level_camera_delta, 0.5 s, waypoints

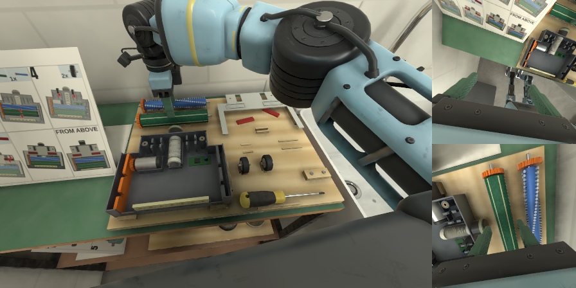R -133 324 395, 0 100 -1, -12 1 99, 54. L -320 101 94, 0 100 0, 98 0 21, 110. Base. Head -12 52. Camera 412, 0 79 62, 100 0 0

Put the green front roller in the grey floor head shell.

R500536501501501501500 L500500500 B500500500
